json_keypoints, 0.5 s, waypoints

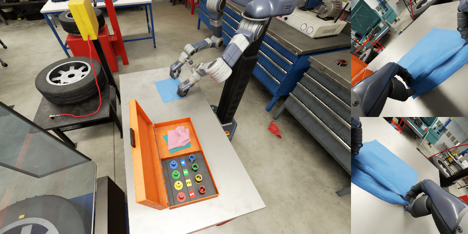R 392 -109 15, 2 1 -100, 100 6 2, 5, tips 15 37 124, 24 57 125, 6 57 125, -10 41 63, -22 39 57. L 392 106 16, 2 -1 -100, -100 5 -2, 11, tips 15 -34 125, 23 -60 125, 6 -60 125, -10 -41 64, -22 -40 57. Base. Camera 660 937 817, -15 -62 -77, -97 25 -1
{"right": {"points": [389.5, -109.6, 135.2, 379.9, -109.6, 15.0, 404.4, -108.2, 15.5], "thumb": [15.1, 37.4, 124.0], "index": [23.6, 57.1, 125.3], "middle": [6.2, 57.0, 125.3], "ring": [-9.9, 40.9, 63.2], "little": [-21.6, 39.4, 57.4]}, "left": {"points": [389.4, 106.5, 136.1, 376.7, 106.7, 15.7, 407.4, 105.0, 16.4], "thumb": [14.8, -33.9, 124.6], "index": [23.1, -59.5, 125.5], "middle": [6.2, -59.7, 125.0], "ring": [-9.9, -40.6, 64.0], "little": [-21.6, -39.5, 57.2]}, "base": [0.0, 0.0, 0.000]}

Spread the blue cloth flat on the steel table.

{"right": {"points": [384.7, -110.4, 132.6, 364.9, -111.6, 12.3, 407.9, -108.2, 12.9], "thumb": [14.0, 23.7, 124.6], "index": [23.6, 63.2, 125.3], "middle": [6.3, 63.9, 125.3], "ring": [-9.9, 40.9, 65.2], "little": [-21.4, 39.3, 59.7]}, "left": {"points": [385.6, 106.3, 134.1, 362.4, 107.2, 13.6, 413.9, 104.0, 14.7], "thumb": [14.4, -19.0, 124.0], "index": [23.6, -67.6, 125.5], "middle": [6.2, -67.8, 125.0], "ring": [-9.9, -40.6, 65.6], "little": [-21.4, -39.4, 59.6]}}
